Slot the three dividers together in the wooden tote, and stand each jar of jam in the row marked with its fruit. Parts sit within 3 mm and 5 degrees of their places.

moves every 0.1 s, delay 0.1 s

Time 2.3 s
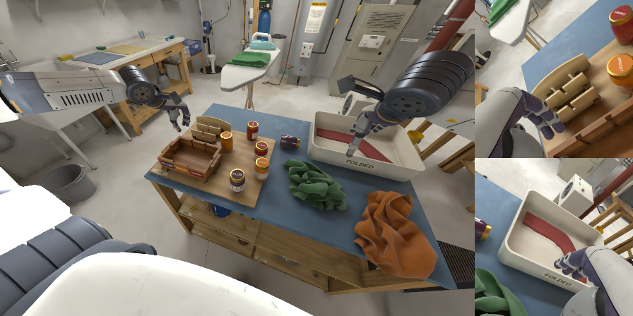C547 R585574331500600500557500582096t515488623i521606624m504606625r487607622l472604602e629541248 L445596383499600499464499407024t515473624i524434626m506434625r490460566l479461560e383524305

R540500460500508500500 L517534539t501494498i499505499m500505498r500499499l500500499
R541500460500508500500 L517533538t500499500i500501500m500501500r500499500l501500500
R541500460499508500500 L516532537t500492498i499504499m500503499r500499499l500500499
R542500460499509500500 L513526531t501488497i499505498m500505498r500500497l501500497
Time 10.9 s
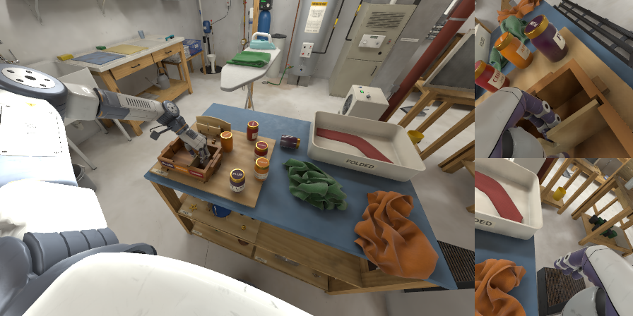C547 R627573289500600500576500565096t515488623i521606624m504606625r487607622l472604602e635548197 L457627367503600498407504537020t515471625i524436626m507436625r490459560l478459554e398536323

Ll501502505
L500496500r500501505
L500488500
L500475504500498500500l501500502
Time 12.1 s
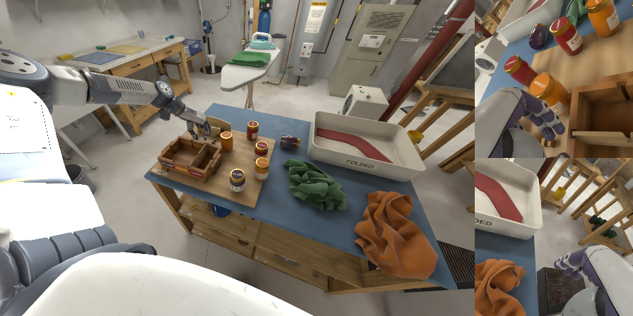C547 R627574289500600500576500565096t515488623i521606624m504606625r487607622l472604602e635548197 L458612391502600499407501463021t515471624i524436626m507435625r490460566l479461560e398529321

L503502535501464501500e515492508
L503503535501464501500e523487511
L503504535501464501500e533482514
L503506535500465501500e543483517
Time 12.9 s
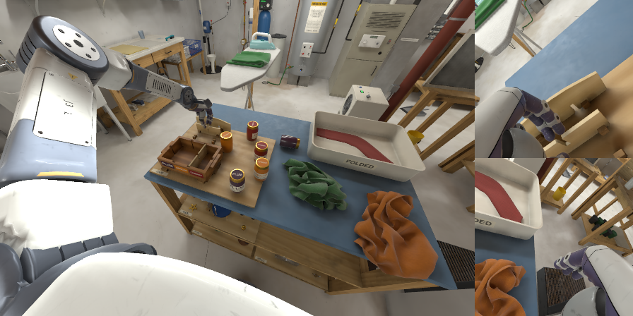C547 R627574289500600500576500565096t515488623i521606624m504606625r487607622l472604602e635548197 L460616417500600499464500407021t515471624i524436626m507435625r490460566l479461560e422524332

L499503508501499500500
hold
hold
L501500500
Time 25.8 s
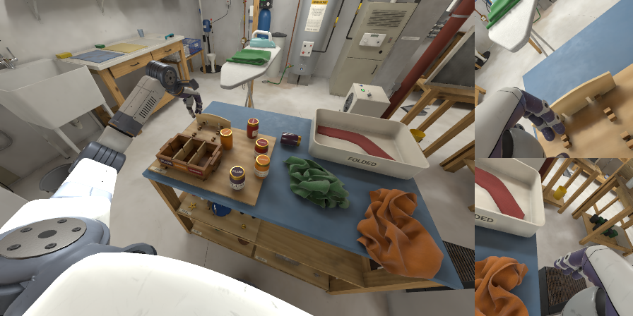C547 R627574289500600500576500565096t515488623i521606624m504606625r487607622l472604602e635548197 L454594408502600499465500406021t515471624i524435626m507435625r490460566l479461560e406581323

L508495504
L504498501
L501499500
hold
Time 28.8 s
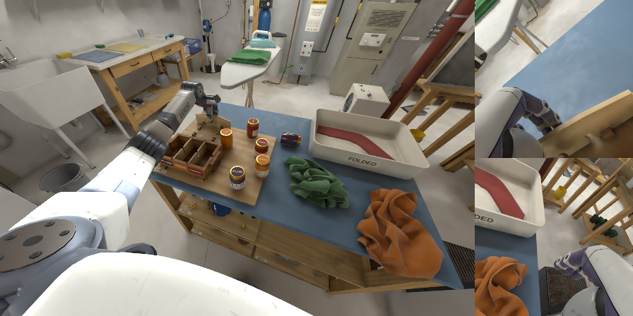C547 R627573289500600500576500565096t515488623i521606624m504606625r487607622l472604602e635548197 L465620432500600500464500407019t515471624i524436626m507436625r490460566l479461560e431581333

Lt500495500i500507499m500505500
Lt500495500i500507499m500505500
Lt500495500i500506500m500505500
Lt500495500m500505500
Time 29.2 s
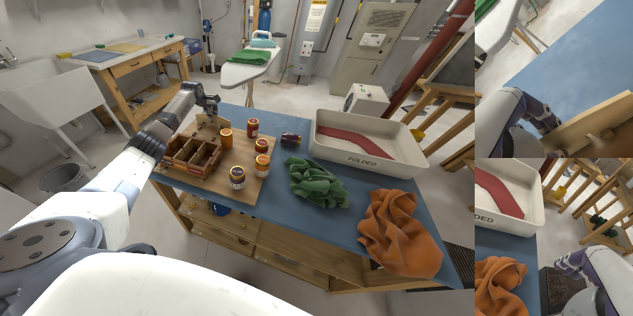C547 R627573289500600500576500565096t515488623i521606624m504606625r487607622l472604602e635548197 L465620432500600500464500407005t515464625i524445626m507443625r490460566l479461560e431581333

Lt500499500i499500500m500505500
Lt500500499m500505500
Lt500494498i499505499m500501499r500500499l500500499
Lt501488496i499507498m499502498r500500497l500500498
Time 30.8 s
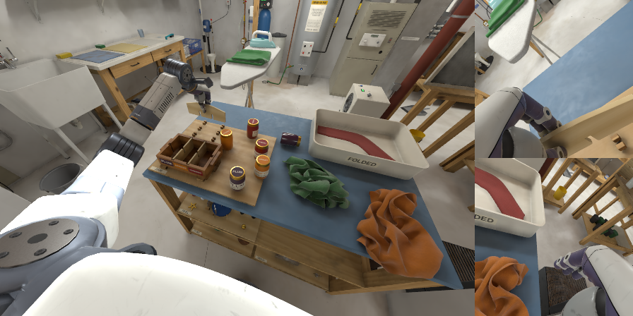C547 R627574289500600500576500565096t515488623i521606624m504606625r487607622l472604602e635548197 L460594413499600502465502406001t515462624i523447626m506445625r490459557l479459552e411581326

L487491449
L486497448t502488496r500498499
L486504448
L486510449
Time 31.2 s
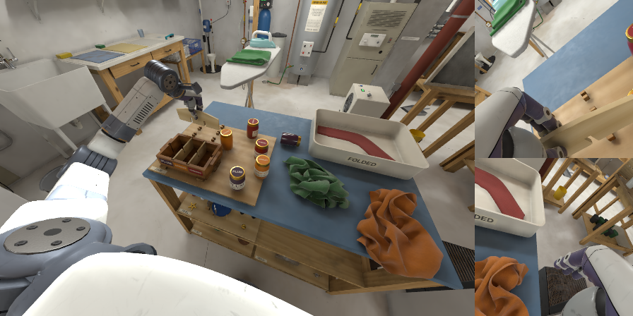C547 R627574289500600500576500565096t515488623i521606624m504606625r487607622l472604602e635548197 L454592392500600503465503406001t515462624i523447626m506445625r490457556l478459551e394582314

L486515451e457487461
L487519454500500499500
L490519462
L493515473
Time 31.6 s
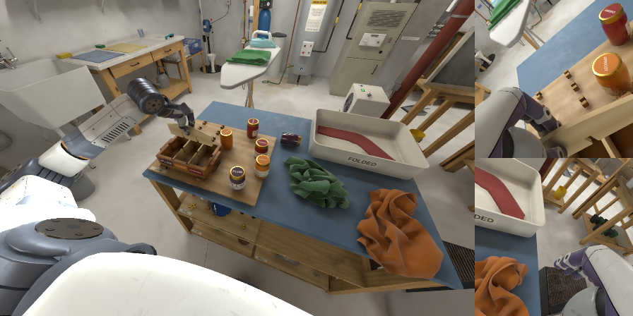C547 R627574289500600500576500565096t515488623i521606624m504606625r487607622l472604602e635548197 L449599373501600504465504406001t515462624i523447626m506445625r490457556l478459551e378575299

L496509486499501500500
L499504495
hold
L500500500
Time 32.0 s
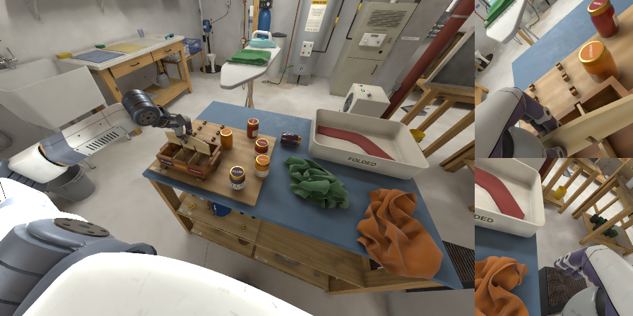C547 R627574289500600500576500565096t515488623i521606624m504606625r487607622l472604602e635548197 L448601369501600503464503407001t515462624i523447626m506445625r490457556l478459551e374571295

hold
hold
L500501500500498500500
L500503501500496501500
L501503501499495501500
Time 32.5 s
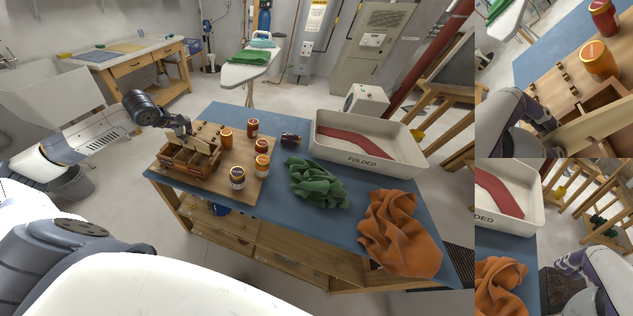C547 R627574289500600500576500565096t515488623i521606624m504606625r487607622l472604602e635548197 L448602369500600502468502405001t515462624i523447626m506445625r490457556l478459551e375571295

L501504501499496501500
L500506500
L499510499500499500500
L499515500
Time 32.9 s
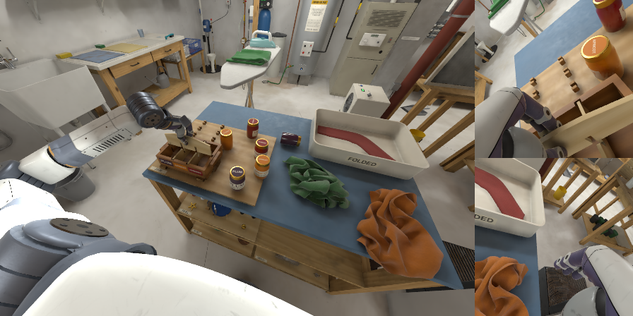C547 R627574289500600500576500565096t515488623i521606624m504606625r487607622l472604602e635548197 L448605369500600502470502404001t515462624i523447626m506445625r490457556l478459551e376573296

L500519500
L501521500
L500521500
L500518500
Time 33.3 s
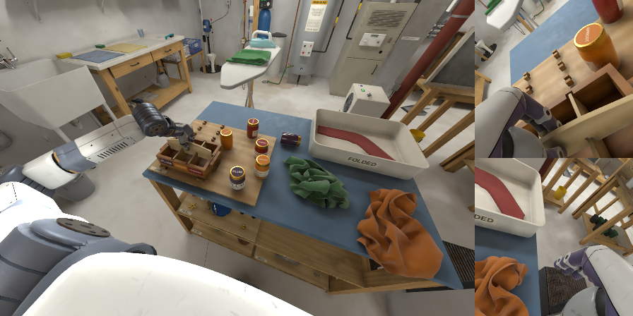C547 R627574289500600500576500565096t515488623i521606624m504606625r487607622l472604602e635548197 L448613370500600502470502404001t515462624i523447626m506445625r490457556l478459551e376576294

L500514499
L500509500
L500507500
L500504500t503489496i499508497l500499500
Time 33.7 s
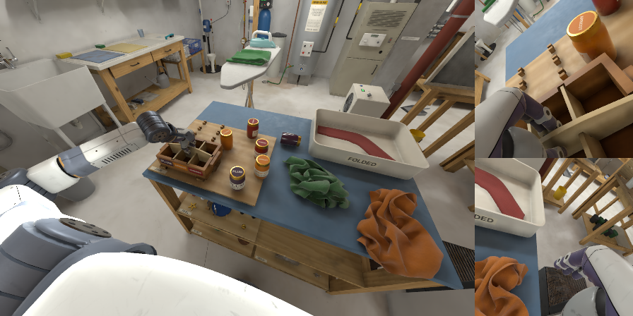C547 R627574289500600500576500565096t515488623i521606624m504606625r487607622l472604602e635548197 L448618369500600502471501404001t515462624i523447626m506445625r490457556l478459551e376577294

L500502500
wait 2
Lt501494499i499504499m500503499
L500500500t499500500i499500500m500499500
L500499500t500502500i500498500m500498500
Lt500504500i500496500m500496500
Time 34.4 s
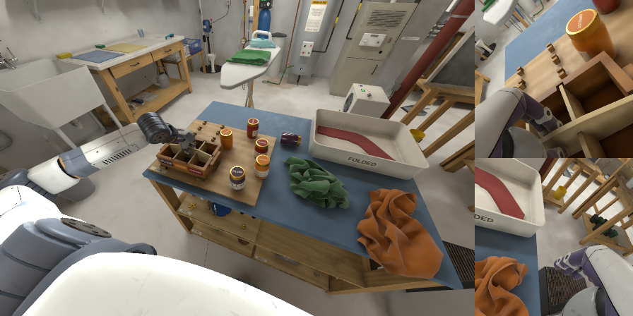C547 R627574289500600500576500565096t515488623i521606624m504606625r487607622l472604602e635548197 L448618370500600502470502404004t515464625i524446626m507444625r490457556l478458551e376577294

Lt500510500i500490499m500489500r500501502l500501502
L500500500t500522500i500480500m500480500r500503504
Lt500525500i500476500m500478500r500501505l501502506
Li500478500m500480500r500501503l500501503
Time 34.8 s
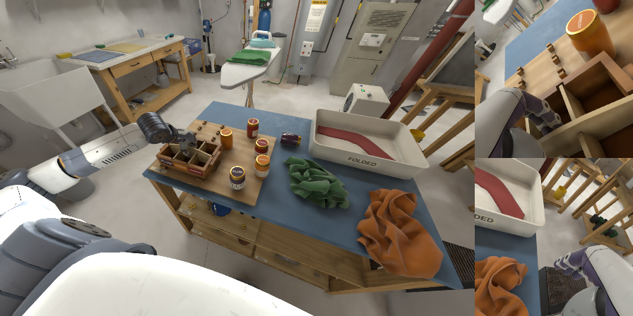C547 R627574289500600500576500565096t515488623i521606624m504606625r487607622l472604602e635548197 L448618369500600502470502404048t515486625i524424626m507423625r490459560l478460555e376577294

Lr500499504l501502505
Lr500499503l501501504
Lr500499503l501501503
L500499500r500500502l500500502
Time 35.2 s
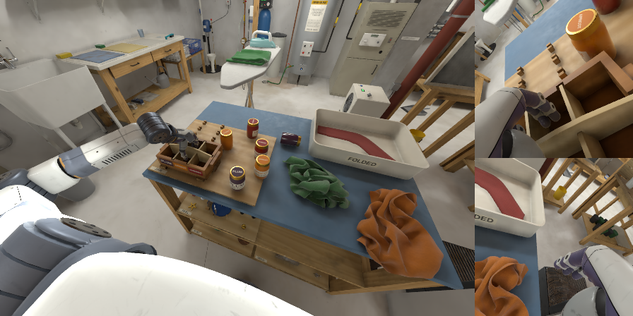C547 R627574289500600500576500565096t515488623i521606624m504606625r487607622l472604602e635548197 L448618369500600502470502404063t515492624i524415625m507414625r490458564l479461559e376577294

L500493500l500500501
L501485500r500501501
L504471497500501500500
L509460493500502500500r500501501
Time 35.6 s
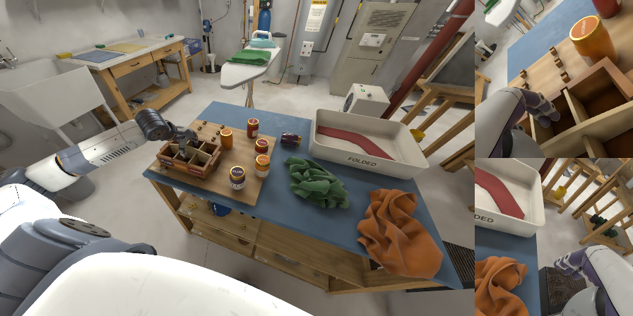C547 R627574289500600500576500565096t515488623i521606624m504606625r487607622l472604602e635548197 L449612369500600502470502405063t515492624i524415625m507414625r490459565l479461560e376576295

L519463487500507500500i499500500
L529477480499514500500
L535490476499519501500
L536497476499520500500
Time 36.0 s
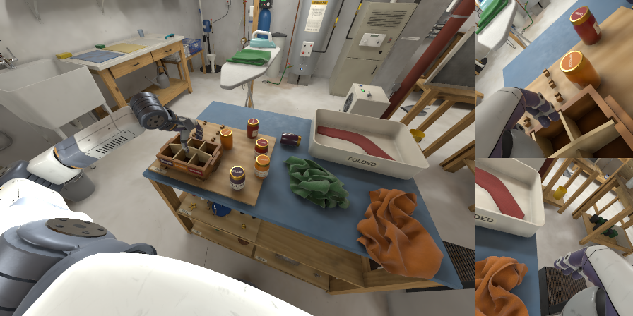C547 R627574289500600500576500565096t515488623i521606624m504606625r487607622l472604602e635548197 L459601362499600502454501411063t515492624i523415625m507414625r490459566l479461560e379577300

L536499476499520500500
L535500476500520500500
L535500476500520500500
L536500475499520500500
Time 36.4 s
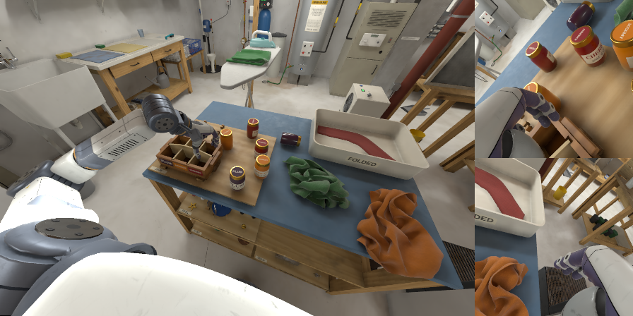C547 R627574289500600500576500565096t515488623i521606624m504606625r487607622l472604602e635548197 L474601351499600502431501428063t515492624i523415625m507414625r490459566l479461560e386583305

L535500476499519500500
L535501476499520500500
L536501475499519500500
L536502475499516499500
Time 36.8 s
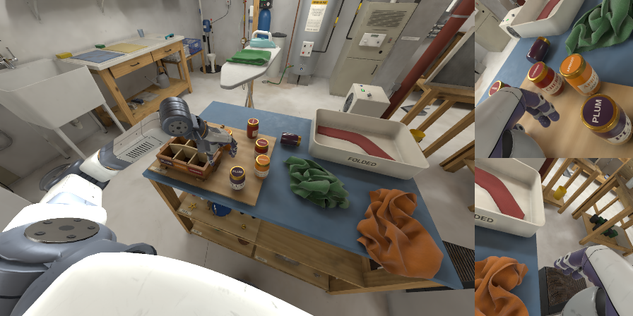C547 R627574289500600500576500565096t515488623i521606624m504606625r487607622l472604602e635548197 L489601341499600501413500450063t515492624i523415625m507414625r490459566l479461560e396589312

L531503479500511499500
L521504485500505500500
L512502492
L504501497
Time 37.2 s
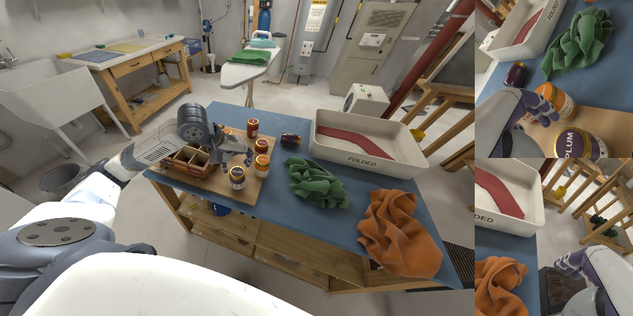C547 R627574289500600500576500565096t515488623i521606624m504606625r487607622l472604602e635548197 L498602334499600501409500459063t515492624i523415625m507414625r490459566l479461560e404593316

hold
hold
hold
L500507500
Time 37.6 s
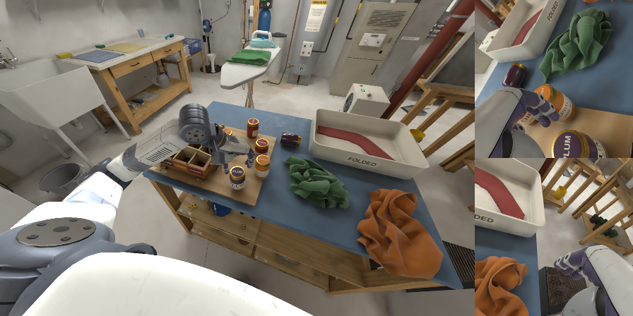C547 R627574289500600500576500565096t515488623i521606624m504606625r487607622l472604602e635548197 L499602334500600501409500459063t515492624i523415625m507414625r490459566l479461560e405593316

L499515500
L499519500
L500516500
L500510500
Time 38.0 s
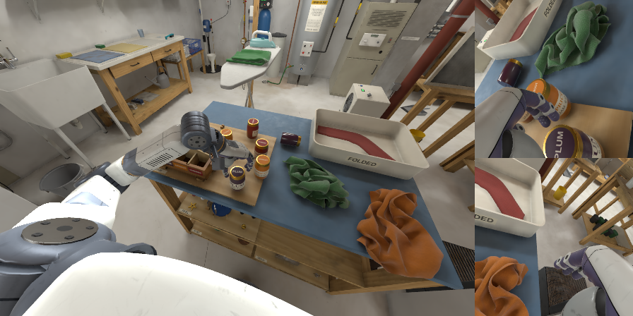C547 R627574289500600500576500565096t515488623i521606624m504606625r487607622l472604602e635548197 L498608334500600500409500459063t515492624i523415625m507414625r490459566l479461560e403595313

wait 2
L500500500
hold
Lt500495500i500505500m500505500
hold
Li500505500m500505500
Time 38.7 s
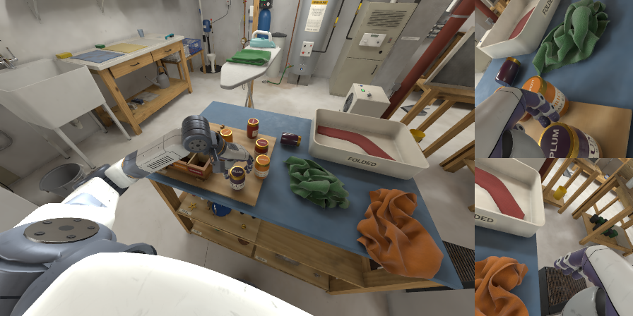C547 R627574289500600500576500565096t515488623i521606624m504606625r487607622l472604602e635548197 L498609334500600501409500459056t515489625i523418625m507418625r490459566l479461560e402596312

Lt500496500i500505500m500505500
Lt500496500i500505500m500505500
Lt500496500i500505500m500505500
Lt500501500i501500500m500502500
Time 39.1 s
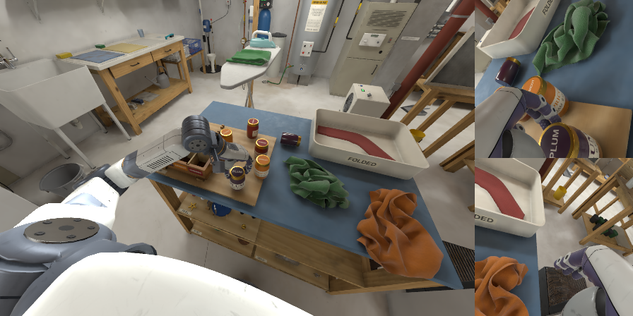C547 R627574289500600500576500565096t515488623i521606624m504606625r487607622l472604602e635548197 L498609334500600501409500459049t515486625i524423626m507423625r490459566l479461560e402595312

Lt501492499i500503499m500503499l500500499
Lt501483497i499507499m499507498r500500497l501500497
Lt502476495i499511498m499510497
L500495500
L500487501t501477495i499513498m500512497r500500497l501500497
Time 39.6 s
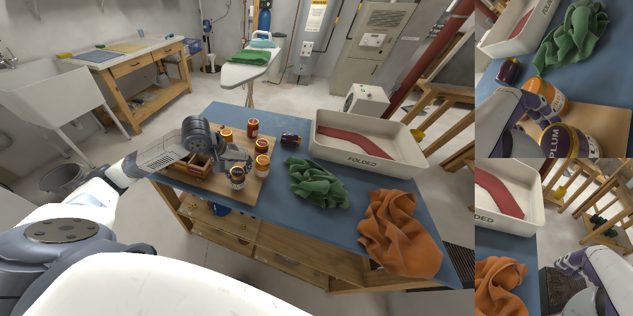C547 R627574289500600500576500565096t515488623i521606624m504606625r487607622l472604602e635548197 L498609334500600500409500459045t515484624i524423625m506423625r490460563l479461557e402595313

L494475505
L484463512r500500497
L473459521r500500497l500500498
L465465527
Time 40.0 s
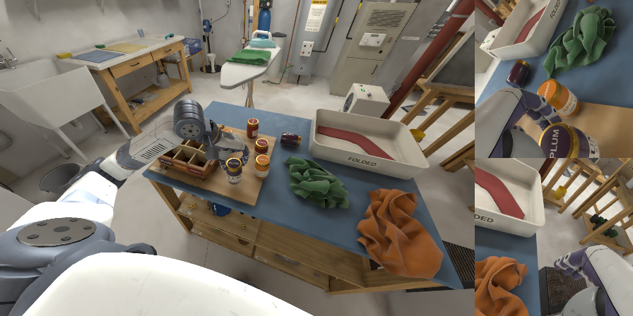C547 R627574289500600500576500565096t515488623i521606624m504606625r487607622l472604602e635548197 L492596339500600501409500459045t515484624i524424625m506424625r491460560l480461554e400588315

L460474531
L456480534r499499498l500499499
L455485534
L454487535
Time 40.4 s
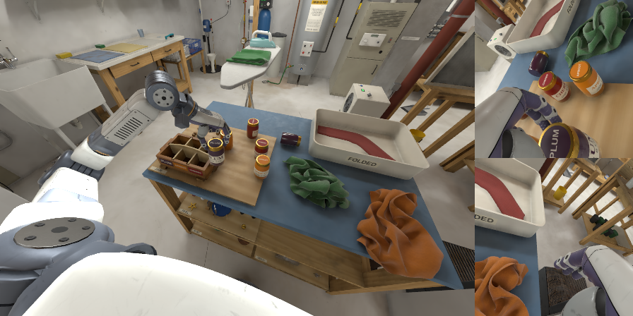C547 R627574289500600500576500565096t515488623i521606624m504606625r487607622l472604602e635548197 L475588353500600500409500459045t515484624i524424625m506424625r490459558l479460552e389580311

L455490535r500499499l500499499e486490490
L454492535
L454494535
L454494535r500499499l500499499
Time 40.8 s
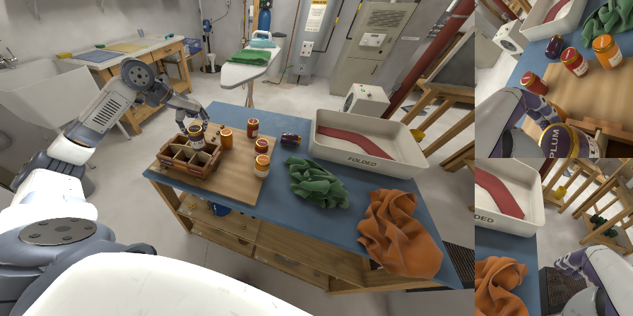C547 R627574289500600500576500565096t515488623i521606624m504606625r487607622l472604602e635548197 L453584369500600500409500459045t515484624i524424625m506424625r490458557l478459551e385575307

L455497535
L456501534
L464506527
L477510517
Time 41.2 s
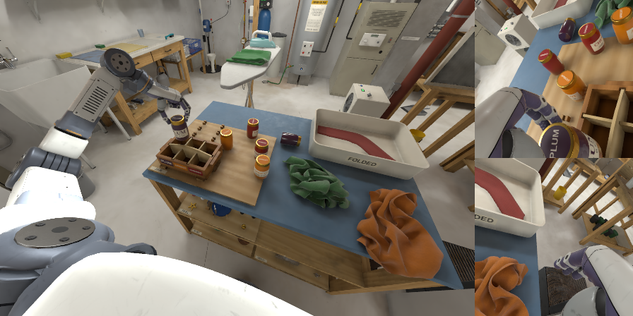C547 R627574289500600500576500565096t515488623i521606624m504606625r487607622l472604602e635548197 L438585381500600500409500459045t515484624i524424625m506424625r490458556l478458551e385574308

L490510508
hold
L500500500
hold
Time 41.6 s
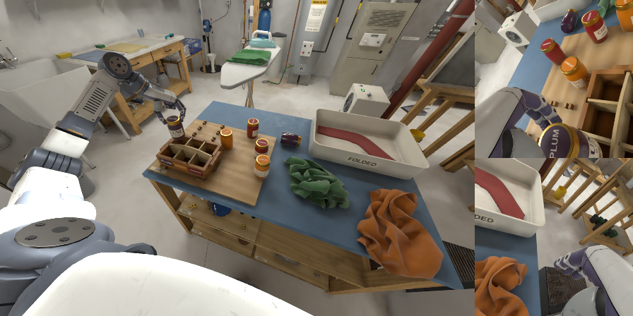C547 R627574289500600500576500565096t515488623i521606624m504606625r487607622l472604602e635548197 L435588383500600500409500459045t515484624i524424625m506424625r490458556l478458551e385574308

hold
L501500500
L501501500500500499500
L501506499
L500511499
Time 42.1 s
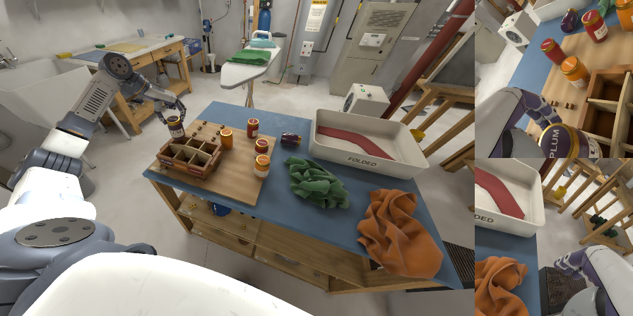C547 R627574289500600500576500565096t515488623i521606624m504606625r487607622l472604602e635548197 L435588383501600500409501459045t515484624i524424625m506424625r490458556l478458551e385575308

L500518499
L500523500
L500526500
L500525500
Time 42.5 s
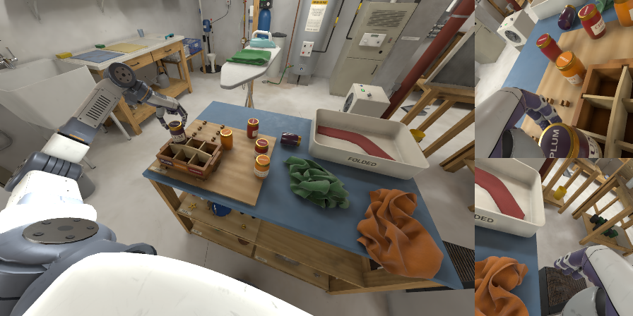C547 R627574289500600500576500565096t515488623i521606624m504606625r487607622l472604602e635548197 L435598383501600500409501459045t515484624i524424625m506424625r490458556l478458551e384578305

L500521499
L500517499
L500511500
L500507500
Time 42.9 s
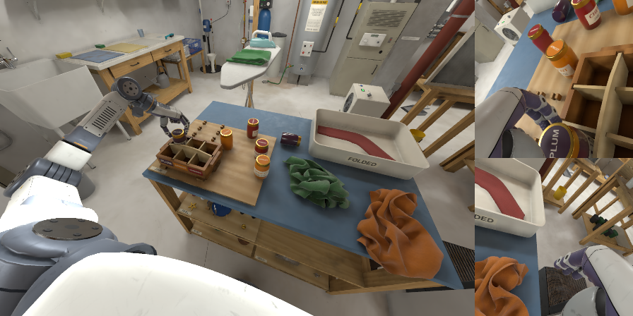C547 R627574289500600500576500565096t515488623i521606624m504606625r487607622l472604602e635548197 L435606383501600500409501459045t515484624i524424625m506424625r490458556l478458551e383580303

L500504500
L500502499
hold
L500500500
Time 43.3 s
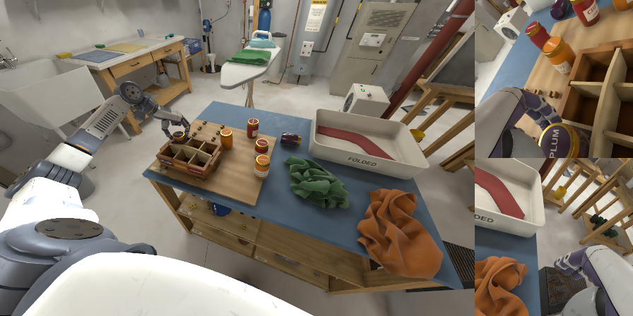C547 R627574289500600500576500565096t515488623i521606624m504606625r487607622l472604602e635548197 L435607383501600501409501459045t515484624i524424625m506424625r490458556l478458551e383580303

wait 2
Lt500483497i499509499m500509498r500499500
L500499500t500494500i500503500m500503500r500499500
Lt500501500i500499500m500499500r500501500
Lt500503500i500497500m500497500r500501500
Lt500505500i500495500m500495500
Lt500508500i500491500m500491500r500501504l500502504
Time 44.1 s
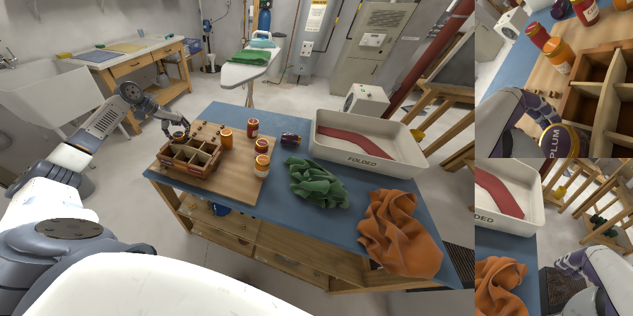C547 R627574289500600500576500565096t515488623i521606624m504606625r487607622l472604602e635548197 L435607383501600500409501459051t515487624i524421625m506420625r490458556l478458551e383580303

Lt500506500i500493500m500493500l500501503
Lt500503500m500496500r500501507l501502506
hold
L500496500r500501504l500500503
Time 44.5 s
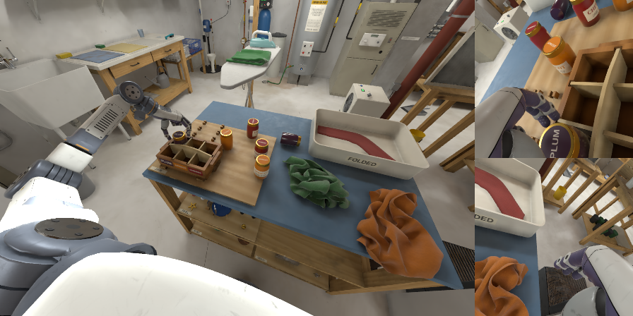C547 R627574289500600500576500565096t515488623i521606624m504606625r487607622l472604602e635548197 L435607383501600500409501459064t515493624i524414625m506414625r490459563l479461556e383580303

L500489500r500500502l500500502
L505479500r500500502l500500502
L513468501
L526470504
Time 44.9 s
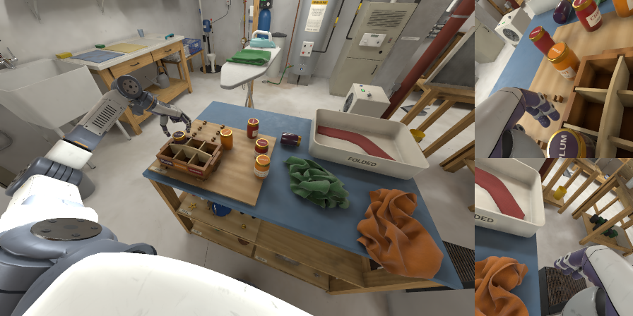C547 R627574289500600500576500565096t515488623i521606624m504606625r487607622l472604602e635548197 L438599384501600501409501459064t515493624i524414625m506414626r490460565l478461559e385579306

L541483506
L551496507
L554502507
L553505507
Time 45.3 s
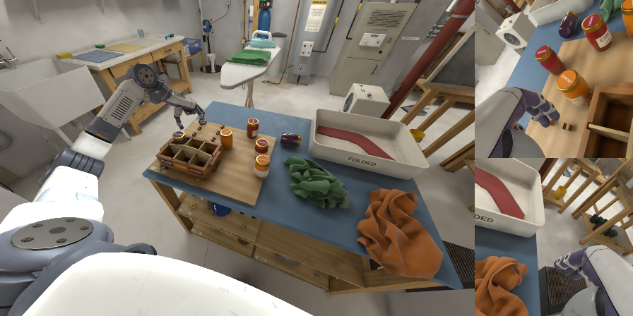C547 R627574289500600500576500565096t515488623i521606624m504606625r487607622l472604602e635548197 L459595386500600500409500459064t515493624i524414625m506414626r490460566l478461559e396581316

L553508507
L551510507
L550513506
L541512505500500501500
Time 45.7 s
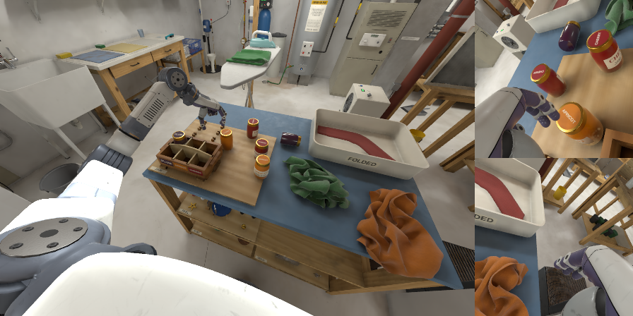C547 R627574289500600500576500565096t515488623i521606624m504606625r487607622l472604602e635548197 L478599389500600500409500459064t515493624i524414625m506414626r490460566l478461559e410585324

L528510504
L515505502501500500500
L506503500
hold
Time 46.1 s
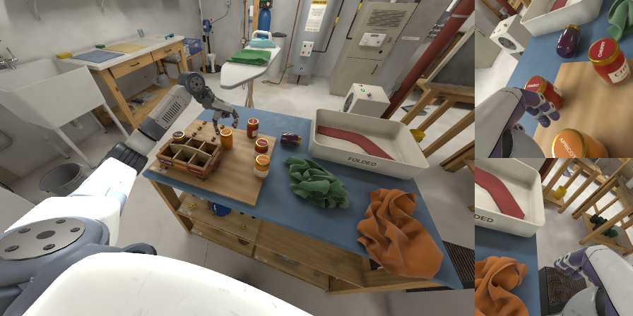C547 R627574289500600500576500565096t515488623i521606624m504606625r487607622l472604602e635548197 L486602390500600500409500459064t515493624i524414625m506414626r490460566l478461559e415587326

hold
hold
L500507500
L500515500
L499519500
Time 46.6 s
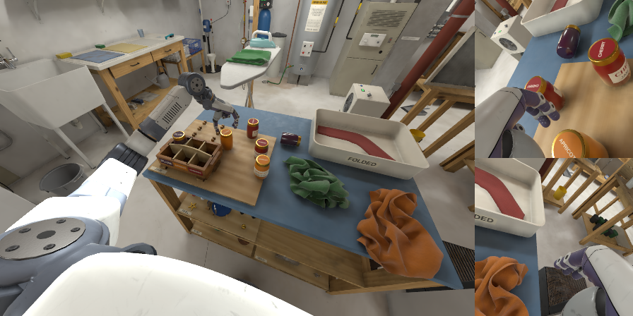C547 R627574289500600500576500565096t515488623i521606624m504606625r487607622l472604602e635548197 L486604390500600501409500459064t515493624i524414625m506414626r490460566l478461559e415588325

L500517500
L500511500
hold
hold
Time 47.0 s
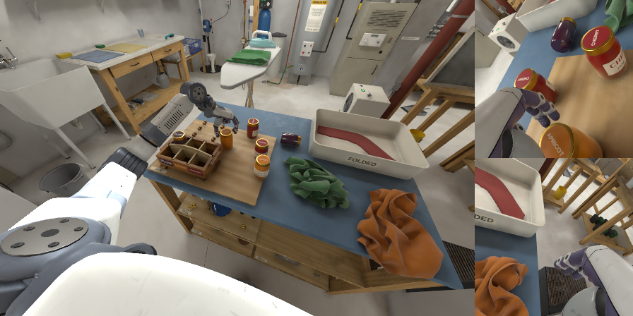C547 R627574289500600500576500565096t515488623i521606624m504606625r487607622l472604602e635548197 L486609390500600500409500459064t515493624i524414625m506414626r490460566l478461559e415590324

hold
Lt500495500i500505500m500505500
hold
Lt500495500i500505500m500505500
Lt500496500i500505500m500505500
Lt500496500i500505500m500505500
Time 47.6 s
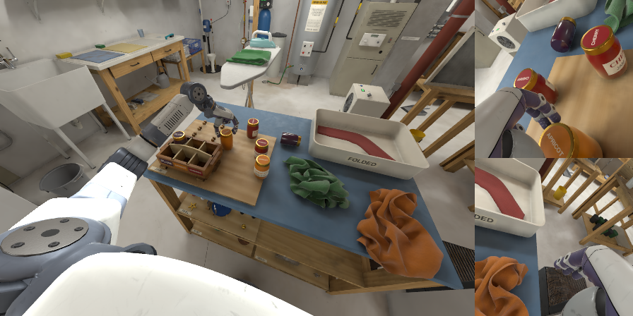C547 R627574289500600500576500565096t515488623i521606624m504606625r487607622l472604602e635548197 L486609390500600501409500459054t515488624i524419625m506419626r490460566l478461559e415590324

Lt500496500i500505500m500505500
Lt500501500i500505500m500506500
Lt500497500i499502500m500502499
Lt501487498i499505499m500506498r500500498l500500499
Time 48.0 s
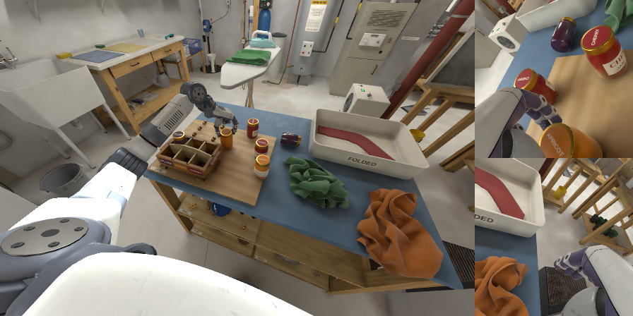C547 R627574289500600500576500565096t515488623i521606624m504606625r487607622l472604602e635548197 L486609390500600501409500459048t515487625i524424626m506423626r490460566l478461559e415590324

Lt502477496i499508498m500508497r500500497l501500497
L499496500t502476495i499511498m500511497
L500487500t501476495i499513498m500513497r500500497
L499473500r500500497l500500498
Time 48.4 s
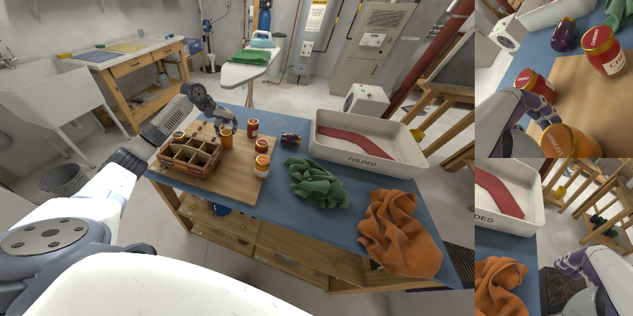C547 R627574289500600500576500565096t515488623i521606624m504606625r487607622l472604602e635548197 L486608390500600500409500459045t515484624i524424625m506423625r490460563l479461556e415589324

L497457498l500500498
L487451495r500500497l500499498
L474455490
L461470485t502476495r500499497l500499498
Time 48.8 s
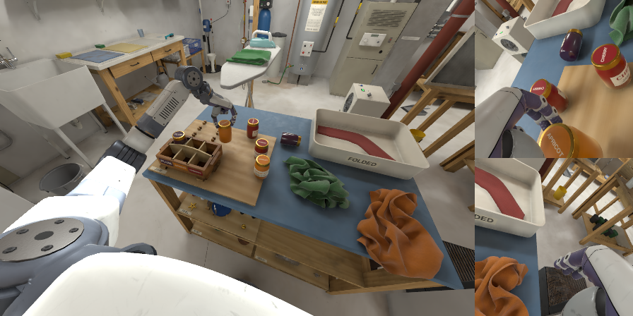C547 R627574289500600500576500565096t515488623i521606624m504606625r487607622l472604602e635548197 L482592389500600501409500459045t515484624i524425625m507424625r491460560l479460554e412582326

L452481482
L448491481
L448498481r499499498l500499498
L457503484
